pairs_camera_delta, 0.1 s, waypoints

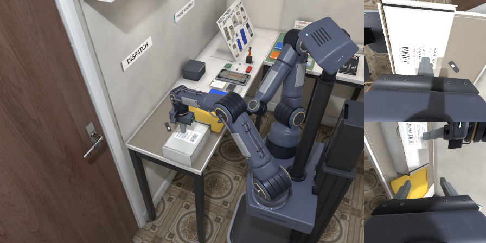R 163 -35 1435, -73 12 68, -51 -76 -41, 78. L 6 43 1446, 7 72 69, -88 -28 38, 0. Base. Camera 1137, -7 -71 -70

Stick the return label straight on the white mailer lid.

R: position x=+10 y=-25 z=+8 rotation rx=-1.7 ry=+2.6 rz=-2.5 grip=+18 | L: position x=+14 y=+2 z=-6 | base forward=+0 left=+0 turn_left=+0.0
